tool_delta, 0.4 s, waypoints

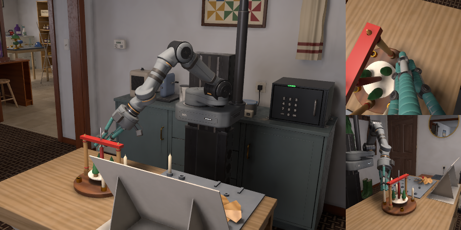R -300 541 1404, -66 75 -5, -43 -32 84, 16. Base. Camera 675, 0 27 96, 100 -2 0

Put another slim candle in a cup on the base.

R489493514499500500491 B500500500
